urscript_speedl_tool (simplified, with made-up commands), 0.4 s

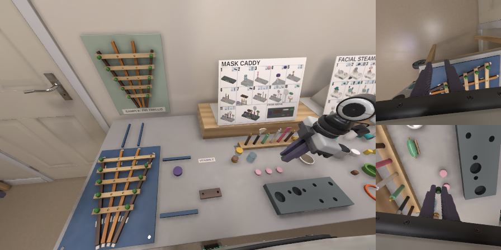R 394 447 268, -14 99 5, -27 1 -96, 14. L -484 348 79, 0 100 0, -4 0 100, 30. Base. Head -7 45. Camera 544, 0 71 71, 100 0 0

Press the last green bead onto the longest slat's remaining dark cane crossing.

right: speedl(in_tool([-0.250, 0.137, 0.037, 0.00, 0.00, 0.00]), a=5)
right: rq_move(255)
left: speedl(in_tool([0.000, 0.000, 0.000, 0.00, 0.00, 0.00]), a=5)
left: rq_move(195)
set_base([0.000, 0.000, 0.000])
set_head([0.00, 0.00])
